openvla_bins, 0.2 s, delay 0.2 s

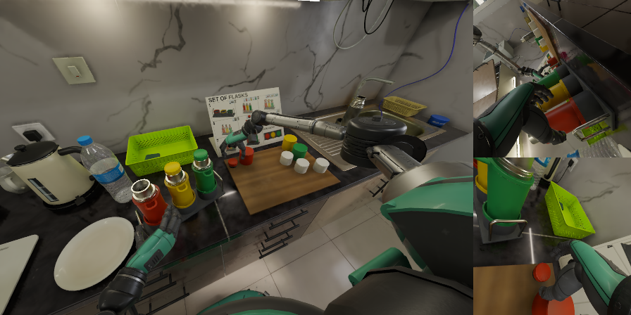R -15 -8 720, -1 74 67, -98 -15 15, 67, tips 15 6 124, 24 87 125, 6 88 125, -10 40 66, -21 39 59. L -230 184 455, -49 -44 75, -87 33 -38, 75, tips 15 -2 124, 22 -92 125, 3 -92 125, -12 -92 122, -28 -93 108. Base. Head -23 40. Camera 550, 1 -74 -67

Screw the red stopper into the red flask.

126 137 136 128 128 128 148 128 130 128 128 126 128 128 126 128 128 128 128 128 128 128 128 128 128 128 128 128 200 128 128 128 128 128 128 128 128 128 128 128 128 128 128 128 128 128 128 128 128
